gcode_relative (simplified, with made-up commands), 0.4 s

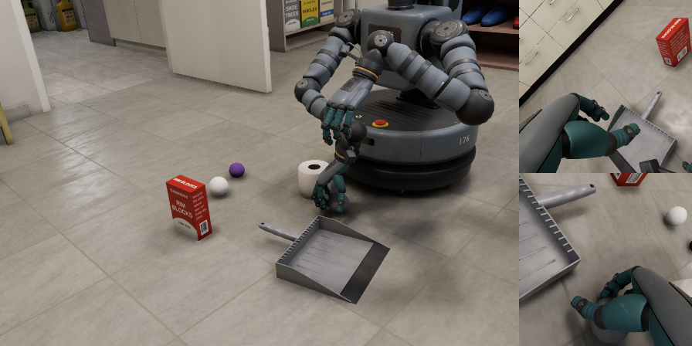R 368 81 42, -15 23 -96, 68 -68 -27, 33, tips 58 38 118, 21 77 126, 4 95 125, -16 83 121, -29 67 109. L 439 177 314, 0 0 -100, -100 0 0, 38, tips 58 -38 118, 21 -88 127, 4 -95 125, -13 -78 122, -28 -67 109. Camera 1170 963 762, -47 -76 -45, -83 56 -8

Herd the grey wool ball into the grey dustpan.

T1 G91 G1 X-7.2 Y11.5 Z-0.2 A0.0 B0.0 C-0.6 S33.5
T1 M100 (index) 0.0 0.7 -1.2
T1 M100 (ring) 3.8 -4.3 0.1
T2 G91 G1 X-0.3 Y1.1 Z-0.2 A0.0 B0.0 C0.0 S36.0
T2 M100 (index) -0.1 3.6 0.1
